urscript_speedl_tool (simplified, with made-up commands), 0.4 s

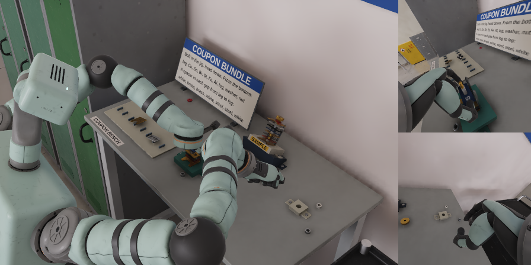R 159 781 807, 8 93 37, 98 0 -21, 11, tips 15 23 90, 14 56 91, 5 37 62. L -19 874 1061, 35 90 27, 62 0 -79, 27, tips 13 -13 91, 13 -67 91, 6 -38 53. Base. Camera 937, 0 61 79, 100 0 0

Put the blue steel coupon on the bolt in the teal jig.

right: speedl(in_tool([0.000, 0.000, 0.000, 0.00, 0.00, 0.00]), a=5)
right: rq_move(222)
right: set_thumb([0.000, 0.000, 0.000])
right: set_index([0.000, 0.000, 0.000])
right: set_middle([0.000, 0.000, 0.000])
left: speedl(in_tool([-0.010, 0.001, 0.022, 0.00, 0.00, 0.00]), a=5)
left: rq_move(218)
left: set_thumb([0.003, 0.001, 0.000])
left: set_index([0.000, 0.000, 0.000])
left: set_middle([0.000, 0.000, 0.000])
set_base([0.000, 0.000, 0.000])
